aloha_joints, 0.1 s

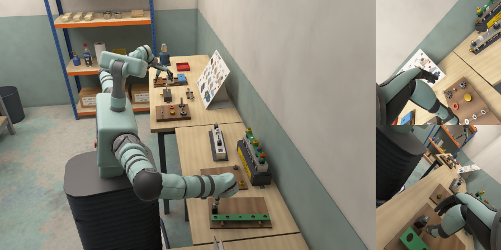R joints 56 112 -65 110 163 -65 -67, 382 -393 97, 0 0 -100, 22 98 0, 33, tips 13 16 104, 18 62 105, 3 62 105. L joints -26 85 71 126 126 -103 60, 351 422 265, 0 0 -100, -100 0 0, 81, tips 13 10 103, 18 -89 104, 3 -90 105. Torso joints 194. Base. Camera 57 -1152 1002, 22 80 -55, 96 -28 -1
[-0.461, 1.483, 1.233, 2.205, 2.193, -1.804, 1.044, 1.00, 0.013, 0.010, 0.103, 0.018, -0.089, 0.104, 0.003, -0.090, 0.105, 0.972, 1.957, -1.133, 1.923, 2.843, -1.136, -1.178, 0.41, 0.013, 0.016, 0.104, 0.018, 0.062, 0.105, 0.003, 0.062, 0.105, 0.194, 0.000, 0.000, 0.000]

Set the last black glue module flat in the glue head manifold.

[-0.461, 1.484, 1.232, 2.205, 2.193, -1.803, 1.044, 1.00, 0.013, 0.010, 0.103, 0.018, -0.089, 0.104, 0.003, -0.090, 0.105, 0.958, 1.926, -1.140, 1.920, 2.812, -1.100, -1.187, 0.41, 0.013, 0.016, 0.104, 0.018, 0.062, 0.105, 0.003, 0.061, 0.105, 0.194, 0.000, 0.000, 0.000]
